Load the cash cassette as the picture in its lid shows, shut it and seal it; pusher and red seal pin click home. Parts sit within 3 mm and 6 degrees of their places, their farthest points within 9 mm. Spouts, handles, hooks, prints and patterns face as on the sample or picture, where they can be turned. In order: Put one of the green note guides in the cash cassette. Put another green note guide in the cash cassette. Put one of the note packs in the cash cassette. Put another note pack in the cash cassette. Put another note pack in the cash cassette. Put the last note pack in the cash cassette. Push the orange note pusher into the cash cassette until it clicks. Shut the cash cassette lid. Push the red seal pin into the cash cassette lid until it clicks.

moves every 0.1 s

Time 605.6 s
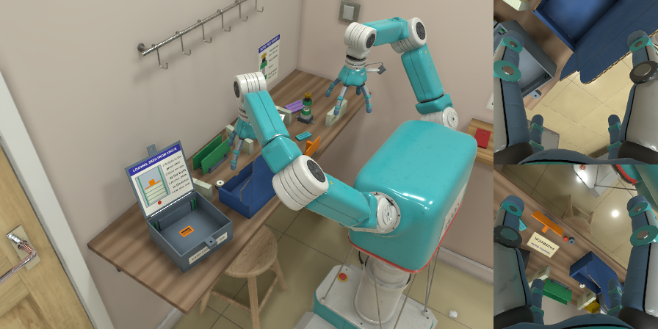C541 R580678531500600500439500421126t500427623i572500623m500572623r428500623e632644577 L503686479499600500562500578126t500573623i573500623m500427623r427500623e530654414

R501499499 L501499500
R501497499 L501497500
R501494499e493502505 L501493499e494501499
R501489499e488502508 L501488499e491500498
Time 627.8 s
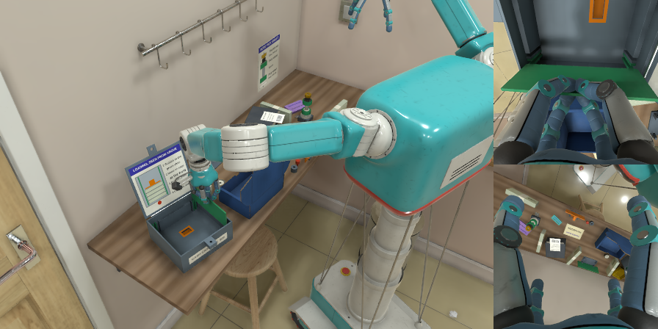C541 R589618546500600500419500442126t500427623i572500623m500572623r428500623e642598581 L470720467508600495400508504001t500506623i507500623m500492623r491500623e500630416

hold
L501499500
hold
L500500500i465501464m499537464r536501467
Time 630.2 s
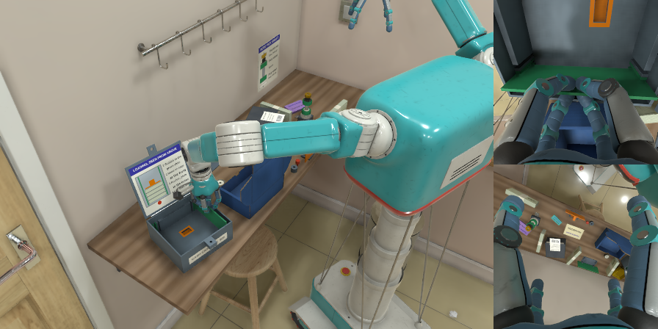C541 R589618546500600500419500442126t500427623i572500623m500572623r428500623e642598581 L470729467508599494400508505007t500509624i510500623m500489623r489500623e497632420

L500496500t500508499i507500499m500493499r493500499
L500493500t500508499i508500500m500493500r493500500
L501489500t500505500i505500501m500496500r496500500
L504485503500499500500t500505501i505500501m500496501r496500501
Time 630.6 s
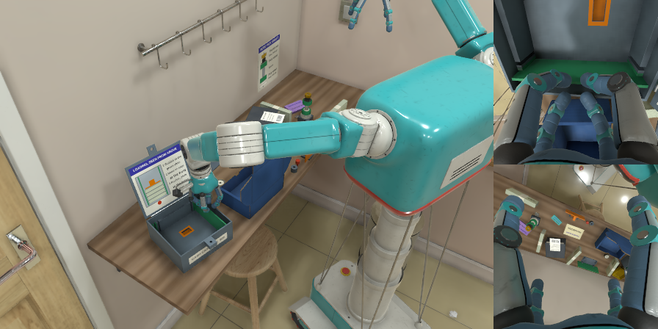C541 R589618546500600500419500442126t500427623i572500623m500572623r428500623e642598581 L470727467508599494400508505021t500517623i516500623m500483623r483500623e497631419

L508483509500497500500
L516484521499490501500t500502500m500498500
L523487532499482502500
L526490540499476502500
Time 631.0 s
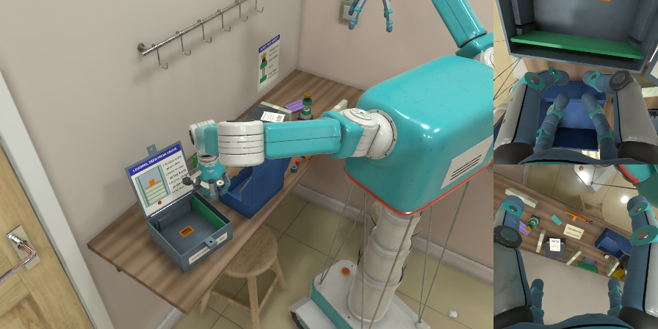C541 R589618546500600500419500442126t500427623i572500623m500572623r428500623e642598581 L477720476507600495401507490026t500520623i519500623m500481623r481500623e497630421

L525494542499473502500
L522498542499472503500
L518501541499472503500e489497536
L514506540500472503500e490498540
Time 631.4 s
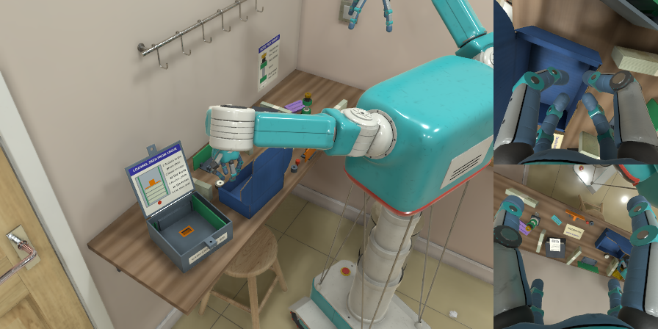C541 R589618546500600500419500442126t500427623i572500623m500572623r428500623e642598581 L486720495505600496413503451026t500520623i519500623m500480623r481500623e492630434

L511510539500472503500
L504511539500472502500
L497509539501471502500
L490505539501471503500
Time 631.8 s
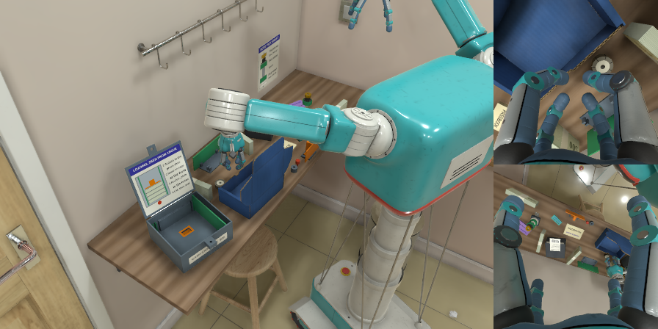C541 R589618546500600500419500442126t500427623i572500623m500572623r428500623e642598581 L488724512503600498441500419026t500520623i519500623m500480623r481500623e489631452

L483500538501472503500
L478497537501472502500
L475495537501472502500
L472495537501473502500e505507535
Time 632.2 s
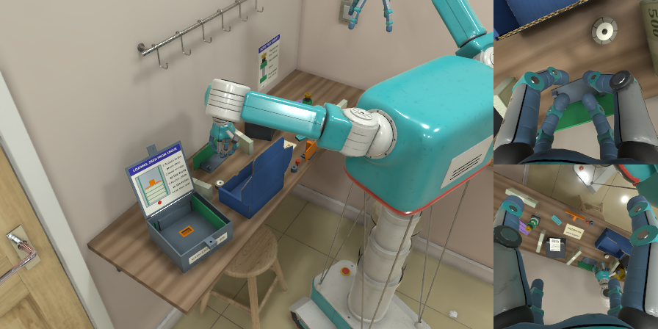C541 R589618546500600500419500442126t500427623i572500623m500572623r428500623e642598581 L479724529501600500481500402026t500520623i519500623m500480623r481500623e489635467

L470495537502474502500e507508536
L472498533502478502500e507514533
L477503526501483501500e508516529
L485507516501489501500
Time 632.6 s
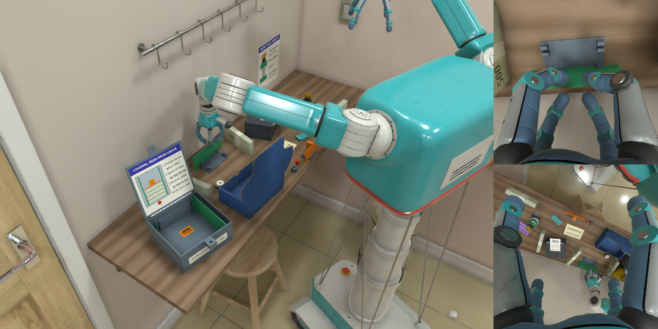C541 R589618546500600500418500442126t500427623i572500623m500572623r428500623e642598581 L467724544499600501514501401026t500520623i519500623m500480623r481500623e492640482

L492509508501495501500
L497506503
hold
hold
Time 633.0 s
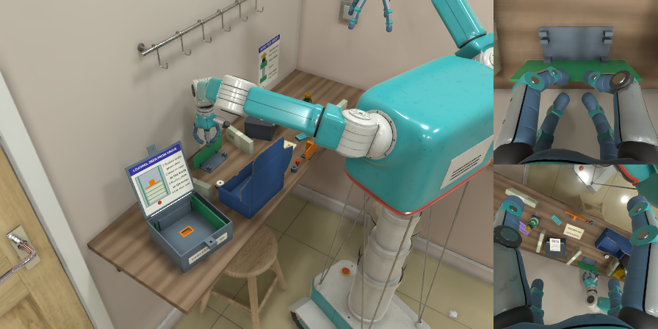C541 R589618546500600500419500442126t500427623i572500623m500572623r428500623e642598581 L465728546499600502519502402026t500520623i519500623m500480623r481500623e493644485

hold
L500503500500500501500
L499507500
L500510500500499501500
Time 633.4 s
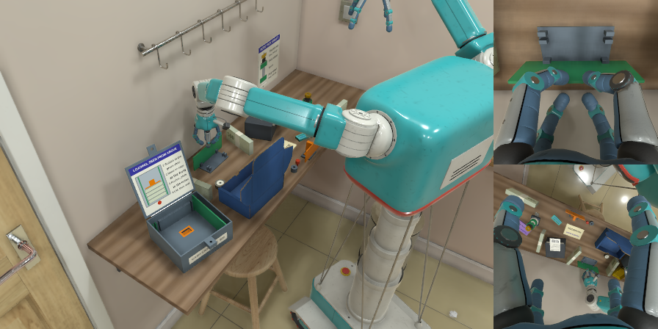C541 R589618546500600500419500442126t500427623i572500623m500572623r428500623e642598581 L465729547498600502519502402026t500520623i519500623m500480623r481500623e494645486

L500510500t500496500i496500500m500504500r505500500
L500509499t500495500i495500500m500505500
L500508499i495500500r506500500
L501504500t500495500i494500500m500505500r506500500
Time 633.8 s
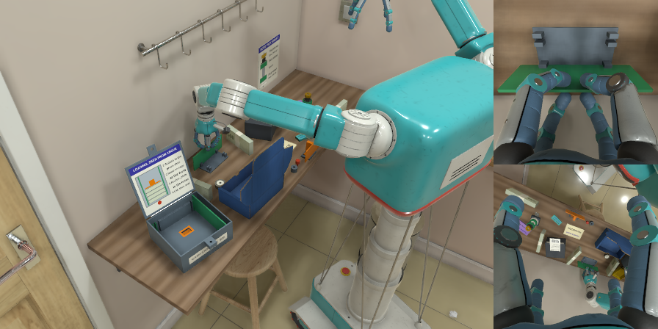C541 R589618546500600500419500442126t500427623i572500623m500572623r428500623e642598581 L464734547497600502519502402018t500515623i516500623m500484623r485500624e494648487

Lt500495500i494500500m500505500r506500500
Lt500495500i494500500m500505500r506500500
Lt500495500i494500499m500505500r506500499
L500499499t500495500i494500499m500505500r502500499
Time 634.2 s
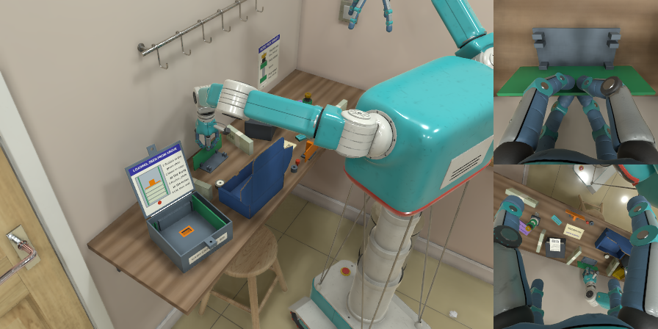C541 R589618546500600500419500442126t500427623i572500623m500572623r428500623e642598581 L465735547497600502519502402009t500511623i511500624m500489624r490500624e494648487

Lt500501500i499500499
Lt500489493i483500490m500516490r518500489
Lt500479485i470500477m500529477r532500476
Lt500472478i462500464m500536465r539500464
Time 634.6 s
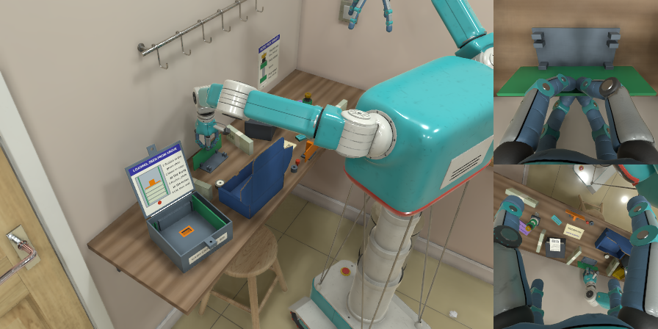C541 R589618546500600500419500442126t500427623i572500623m500572623r428500623e642598581 L465735547497600502519502402003t500508622i508500623m500492623r492500623e494648487

L500499499t500474479i464500465m500534467r537500465
hold
Lr536500466
hold
hold
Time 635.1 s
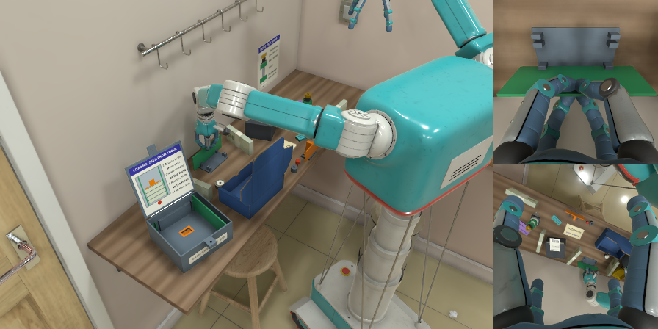C541 R589618546500600500419500442126t500427623i572500623m500572623r428500623e642598581 L464735547497600502519502402002t500507622i508500623m500492622r492500623e494648487

L501491499
L501484499
L501480499
L502479498500501500500
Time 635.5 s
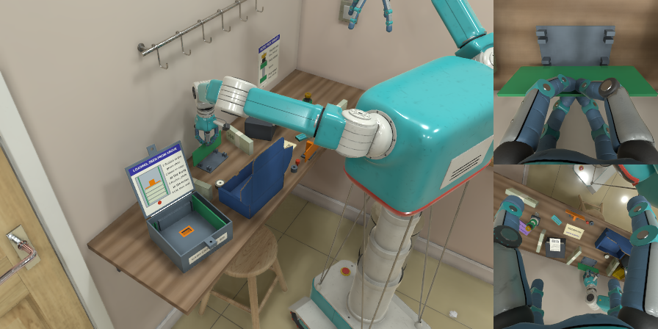C541 R589618546500600500419500442126t500427623i572500623m500572623r428500623e642598581 L465729547497600502519502402002t500507622i508500623m500492622r492500623e494645486

L507480494500505500500
L513483488500510500500
L517485482500518500500
L520486479500524500500
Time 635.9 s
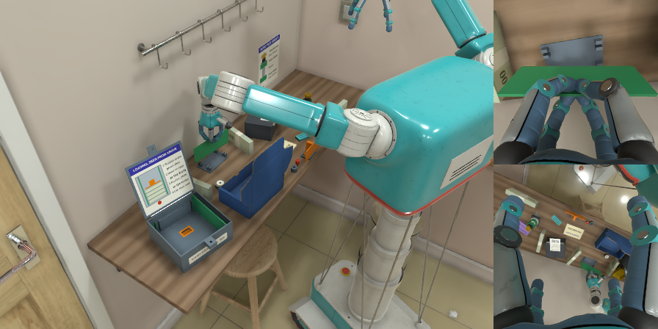C541 R589618546500600500419500442126t500427623i572500623m500572623r428500623e642598581 L470722541497600502498502400002t500507622i508500623m500492622r492500623e492637478

L520487479500527501500e497480477
L519488479499527501500e498484478
L517489479499527500500e498488477
L516490479499527500500e498492477
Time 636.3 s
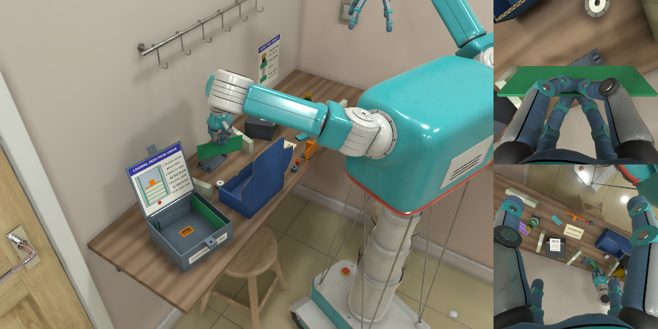C541 R589618546500600500419500442126t500427623i572500623m500572623r428500623e642598581 L478717532497600503458501409002t500507622i508500623m500492622r492500623e491630468

L514489479499527500500e499491477
L513489479499527501500
L511489479499528501500
L509489479499528500500
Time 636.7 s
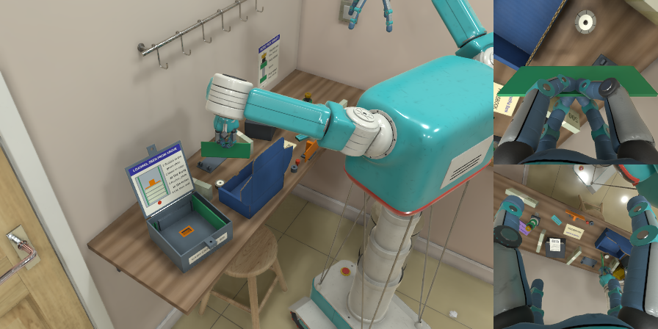C541 R589618546500600500419500442126t500427623i572500623m500572623r428500623e642598581 L483713523496600503424499434002t500507622i508500623m500492622r492500623e490627458

L506489478499527500500
L505489478500527501500
L503489479500527501500
L501489479499527501500
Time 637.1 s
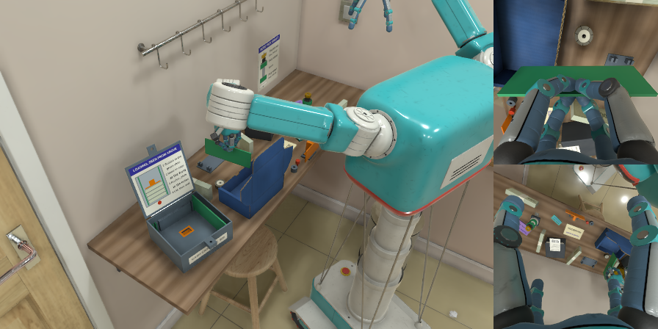C541 R589618546500600500419500442126t500427623i572500623m500572623r428500623e642598581 L485709514496600504405498470002t500507622i508500623m500492622r492500623e491626446

L499490479499527501500
L498490479499527501500
L497491479499528500500
L496491479499528501500
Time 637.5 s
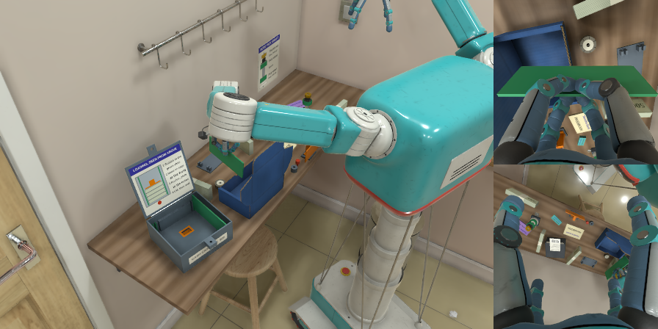C541 R589618546500600500419500442126t500427623i572500623m500572623r428500623e642598581 L483705504497600503401496512002t500507622i508500623m500492622r492500623e493626436

L495492480499527501500t500476480m500534466r536500467
L493492480499527501500
L493493480499528501500
L492493480499528501500
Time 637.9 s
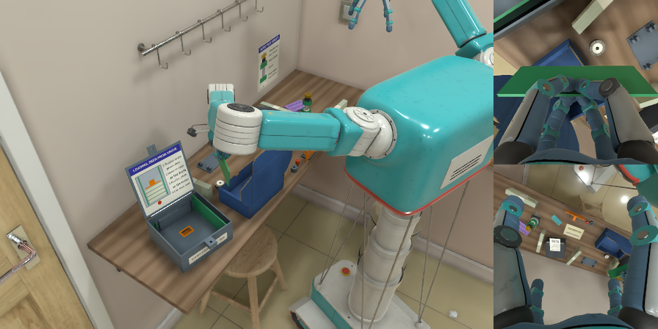C541 R589618546500600500419500442126t500427623i572500623m500572623r428500623e642598581 L480702496496600504414495551002t500507622i508500623m500492622r492500623e496626427

L491493480499527501500
L491494481499527501500
L491495481499528501500
L490494481500528501500
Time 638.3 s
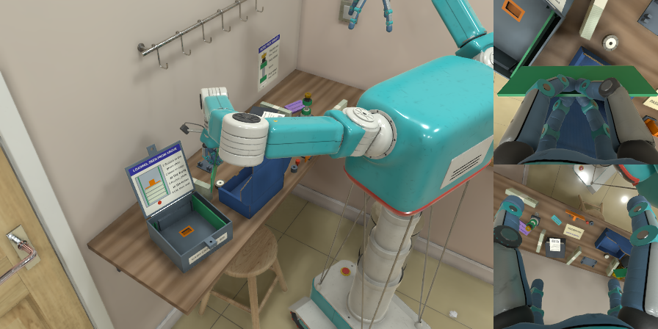C541 R589618546500600500419500442126t500427623i572500623m500572623r428500623e642598581 L476700487496600504442495581002t500507622i508500623m500492622r492500623e499627419

L490494481500527501500
L490495481499527502500
L489495481499528502500
L488495481499528501500
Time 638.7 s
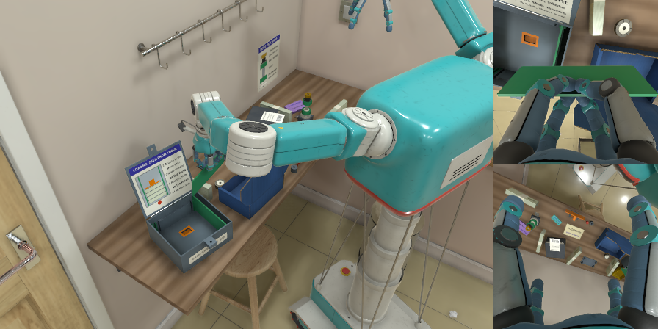C541 R589618546500600500419500442126t500427623i572500623m500572623r428500623e642598581 L471698479495600505480495598002t500507622i508500623m500492622r492500623e502628413

L488495481499528501500t500476481i464500464r535500468
L489495481499528502500
L489494481499527502500
L488494481499527502500e506505490
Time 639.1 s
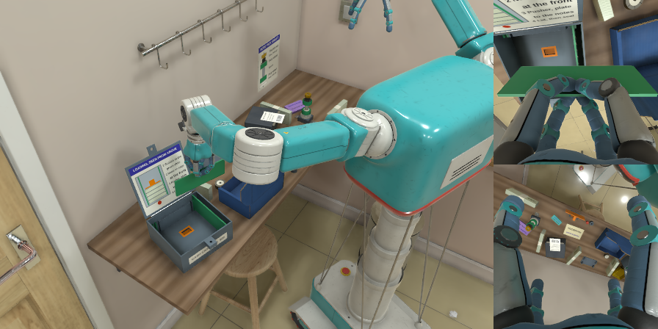C541 R589618546500600500419500442126t500427623i572500623m500572623r428500623e642598581 L466697471495600505521496598002t500507622i508500623m500492622r492500623e506629408

L487495481499528501500e505506491
L487495481499528501500
L487495480499528502500
L487494480499528502500
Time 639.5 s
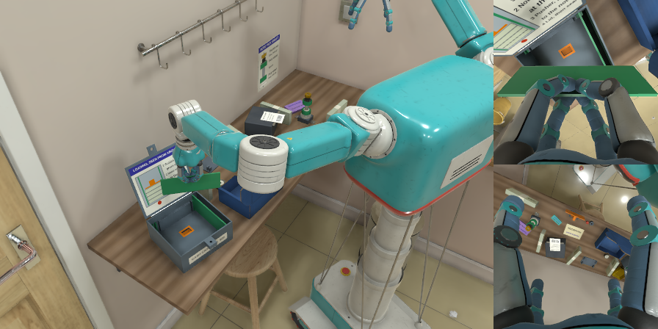C541 R589618546500600500419500442126t500427623i572500623m500572623r428500623e642598581 L460695462494600505560499580002t500507622i508500623m500492622r492500623e508631404

L486493480499528502500
L485493480499527502500
L485494479499527502500
L486494480499526502500
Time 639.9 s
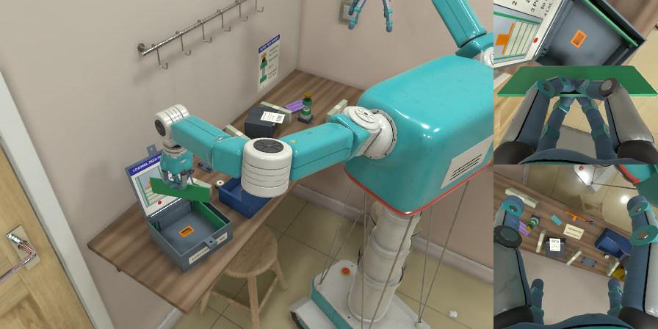C541 R589618546500600500419500442126t500427623i572500623m500572623r428500623e642598581 L453692454494600506587502550002t500507622i508500623m500492622r492500623e510631402

L492495487499516501500
L498498495499506500500
L500499500
hold
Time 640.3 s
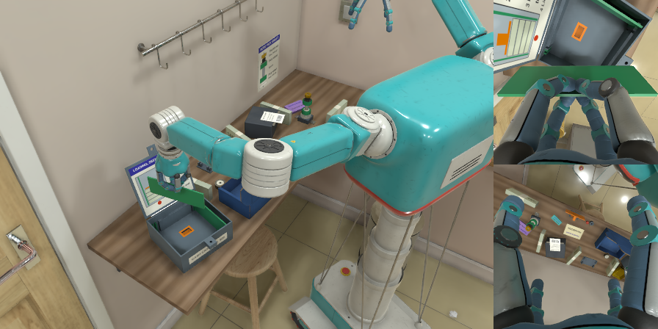C541 R589618546500600500419500442126t500427623i572500623m500572623r428500623e642598581 L452692452494600506591503541002t500507622i508500623m500492622r492500623e510631402

hold
hold
hold
L500498500
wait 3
L494499490500511501500
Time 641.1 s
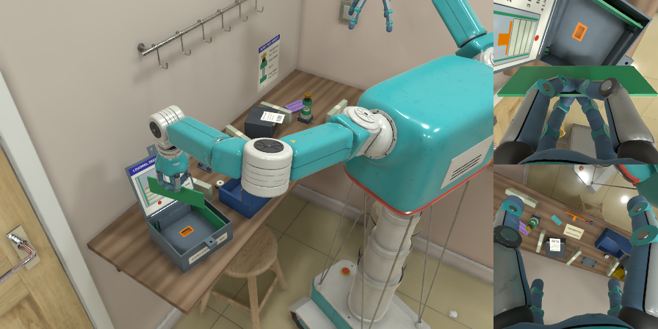C541 R589618546500600500419500442126t500427623i572500623m500572623r428500623e642598581 L451692451494600506592503539002t500507622i508500623m500492622r492500623e510631402

L487502481500523502500m500535465
L485510479499527502500e499504500
L488519482499525502500
L491530488499519501500
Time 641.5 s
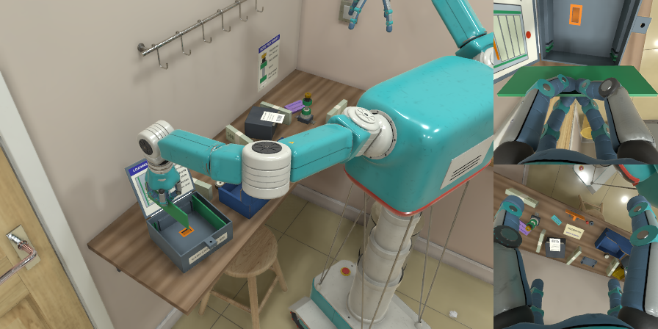C541 R589618546500600500419500442126t500427623i572500623m500572623r428500623e642598581 L445698443494600507600506503002t500507622i508500623m500492622r492500623e510632402

L495537492499511501500
L498531496500505501500
L500520498
L501510499
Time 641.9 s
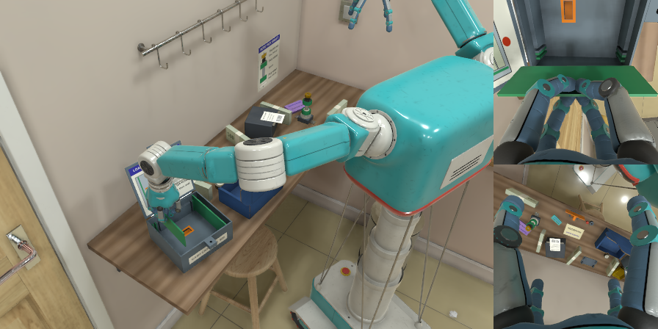C541 R589618546500600500419500442126t500427623i572500623m500572623r428500623e642598581 L444711442494600507600507495002t500507622i508500623m500492622r492500623e507632405

hold
hold
hold
L500500500499500501500
L499502501499500502500
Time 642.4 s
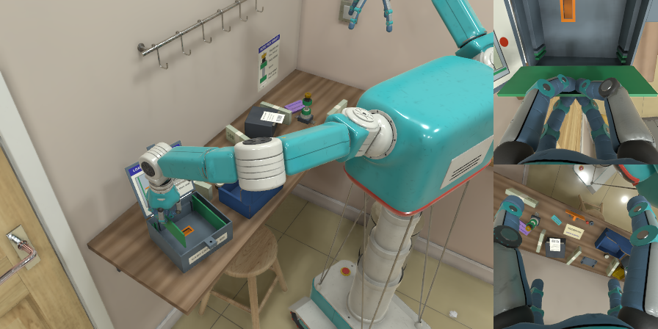C541 R589618546500600500419500442126t500427623i572500623m500572623r428500623e642598581 L444712442493600506600508495002t500507622i508500623m500492622r492500623e507632405

L499503500499500502500
L500503499499501502500
L500506499
L500508499500500501500i463501463r535501469
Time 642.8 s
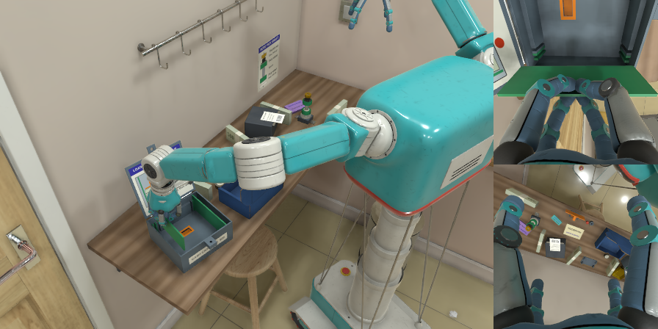C541 R589618546500600500419500442126t500427623i572500623m500572623r428500623e642598581 L444714442490599505599510494002t500507622i508500623m500492622r492500623e507632405

L501507499
L503504498
L502504499498500498500
L499506500496500497500
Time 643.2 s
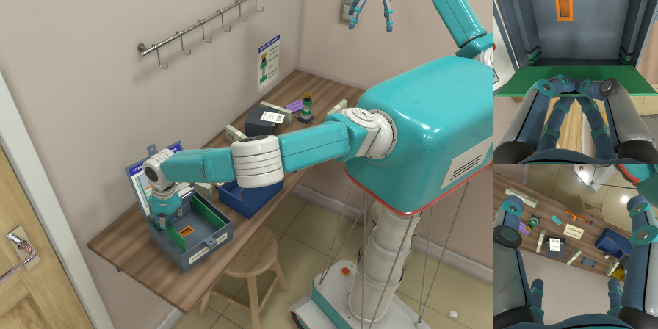C541 R589618546500600500419500442126t500427623i572500623m500572623r428500623e642598581 L444717442492600503599508494002t500507622i508500623m500492622r492500623e506631407

L497507502496500496500
L497507502496500496500
L499504502
L501501500
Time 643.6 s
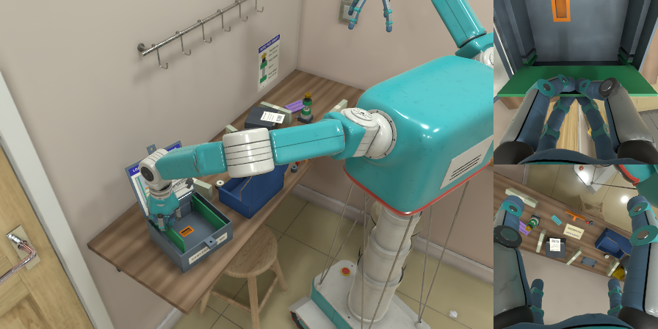C541 R589618546500600500419500442126t500427623i572500623m500572623r428500623e642598581 L443720442496600499600504494002t500507622i508500623m500492622r492500623e502631413

hold
hold
L500504500
L500510499
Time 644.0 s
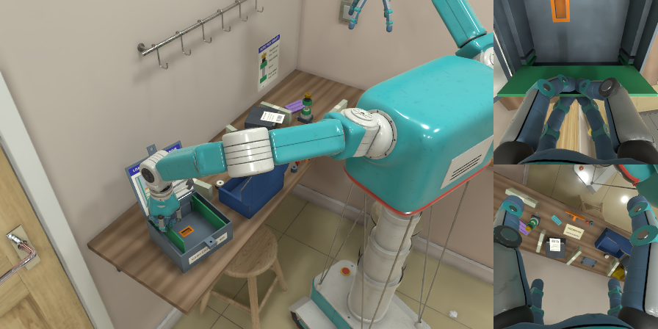C541 R589618546500600500419500442126t500427623i572500623m500572623r428500623e642598581 L443722442496600499600504494002t500507622i508500623m500492622r492500623e501631413

L500513499
L500514499
L500514499
L500513499e495506505
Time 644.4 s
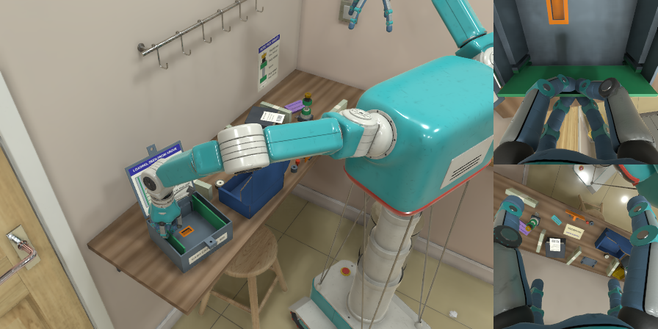C541 R589618546500600500419500442126t500427623i572500623m500572623r428500623e642598581 L443729442496600499600504494002t500507622i508500623m500492622r492500623e499632416

L500508499
hold
Lt500477482i463501463m500535464r535501470
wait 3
L500498499t500487492i478501484m500521484r520501487
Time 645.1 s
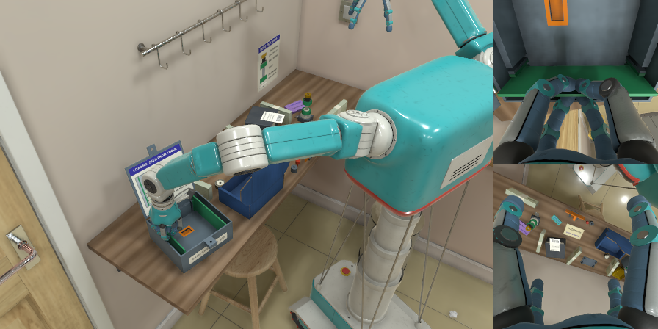C541 R589618546500600500419500442126t500427623i572500623m500572623r428500623e642598581 L443730442496600499600504494002t500507622i508500623m500492622r493500623e498633417

L500497499t500499500i499500500m500501500r501500500
L500496500t500501500i501500500m500499500r499500500
L500496500t500502500i503500500m500497500r498500500
L500496500t500503499i503500499m500497499r497500499
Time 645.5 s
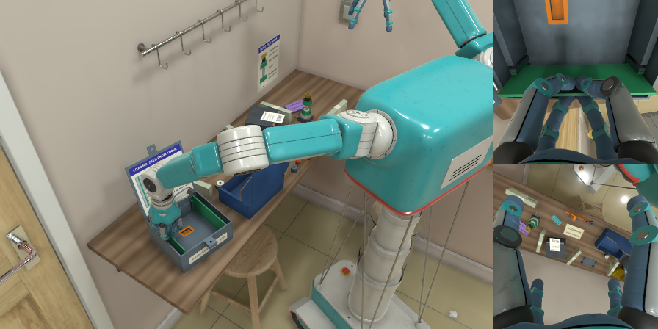C541 R589618546500600500419500442126t500427623i572500623m500572623r428500623e642598581 L443729442496600499600504494007t500510623i510500623m500489623r490500624e498633417

L500496500t500506499i506500499m500495499r493500499
L501493500t500507500i507500500m500494500r493500499
L501488500500499500500
L504483503500498500500t500511501i511500501m500489501r489500501
